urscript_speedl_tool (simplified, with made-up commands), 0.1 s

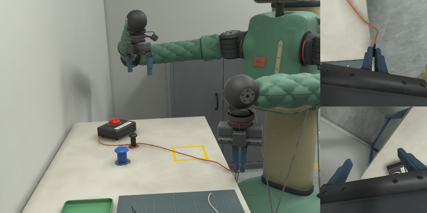R -100 289 1511, 0 100 0, 73 0 -69, 110. L 194 442 881, 0 100 1, 96 0 -27, 7. Camera 486, -1 29 96, 100 4 0

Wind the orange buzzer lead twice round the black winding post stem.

right: speedl(in_tool([0.000, 0.000, 0.000, 0.00, 0.00, 0.00]), a=5)
right: rq_move(0)
left: speedl(in_tool([-0.055, -0.101, 0.003, 0.01, 0.19, 0.65]), a=5)
left: rq_move(254)
